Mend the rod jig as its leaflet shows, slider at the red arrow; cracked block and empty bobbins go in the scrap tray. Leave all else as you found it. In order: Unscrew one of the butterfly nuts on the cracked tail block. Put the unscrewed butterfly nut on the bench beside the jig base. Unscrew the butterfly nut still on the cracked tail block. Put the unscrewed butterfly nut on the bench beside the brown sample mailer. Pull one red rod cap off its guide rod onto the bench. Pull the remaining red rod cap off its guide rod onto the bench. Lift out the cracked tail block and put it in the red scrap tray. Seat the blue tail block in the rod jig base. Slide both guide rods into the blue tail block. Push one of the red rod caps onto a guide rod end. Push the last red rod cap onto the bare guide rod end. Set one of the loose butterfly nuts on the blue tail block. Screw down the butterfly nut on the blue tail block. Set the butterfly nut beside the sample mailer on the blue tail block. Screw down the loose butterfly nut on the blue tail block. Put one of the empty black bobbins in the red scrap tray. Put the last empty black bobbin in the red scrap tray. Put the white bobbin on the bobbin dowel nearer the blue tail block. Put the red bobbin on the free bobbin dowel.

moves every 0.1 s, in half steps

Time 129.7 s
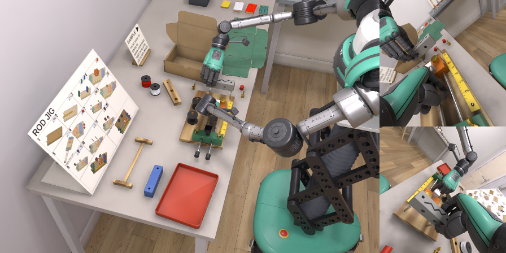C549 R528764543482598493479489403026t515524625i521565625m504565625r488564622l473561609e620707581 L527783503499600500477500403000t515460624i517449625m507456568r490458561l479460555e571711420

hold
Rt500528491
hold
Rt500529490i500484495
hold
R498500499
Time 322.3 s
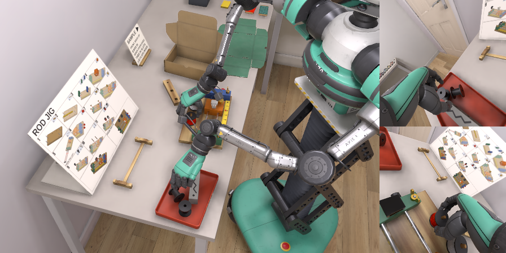C549 R505779505502600499403501477037t515519625i524570626m506570625r490543556l478542551e558687580 L497765420494600499565504576032t515485625i515421625m507456574r490459566l478461560e590711394

R500500500t500499500i500502500m500502500
Rt500499500i500502500m500502500
Rt500498500i500503500m500503500
Rt500493500i500509500m500508500r500499502l500499501
Rt500490500i500513500m500513500r500500504l501498505
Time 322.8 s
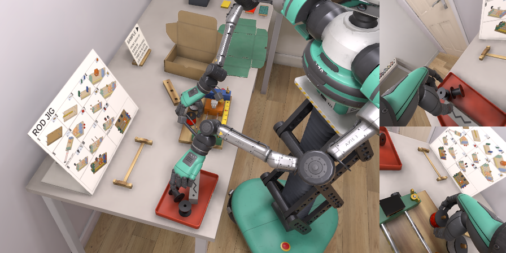C549 R505779505502600499403501477051t514512625i524578626m506577625r490542557l478541551e558687579 L497765420494600499565504576042t515492625i515415625m507456574r490459566l478461560e590711394

Rt500493500i499510500r500499504l500499504
Rt501497500r500497504l500500504
Rr500498504l500499504
Rr500499505l501499504
R500494500 L504494502
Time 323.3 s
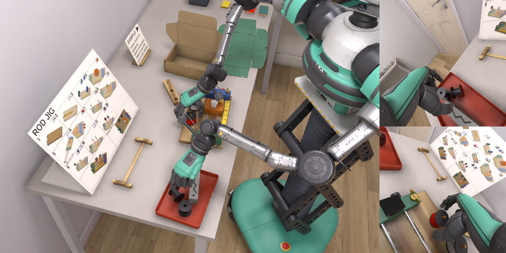C549 R505779505502600499403501477063t515507625i523585626m506586625r490540564l478539558e558687579 L497765420494600499565504576042t515492625i515415625m507456574r490459566l478461560e590711394

R500482500 L513484506
R504466502r500500501 L524470510
R509446500l500500501 L537454516
R515430496 L542446518
R525422493 L545444517
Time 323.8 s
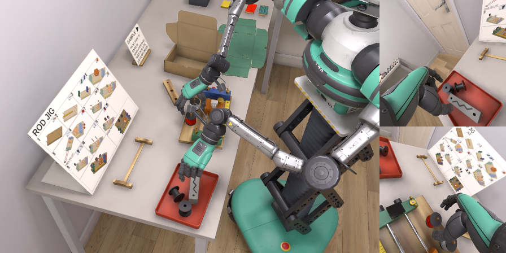C549 R508766504502600499403501477063t515507625i523585626m506586625r490540566l478539560e560682583 L505754423493600499565505576042t515492625i515415625m507456574r490459566l478461560e592711389

R530424491 L538450517
R530430491 L527464512
R527442492 L516480507
R519460495 L507492503
R511476496
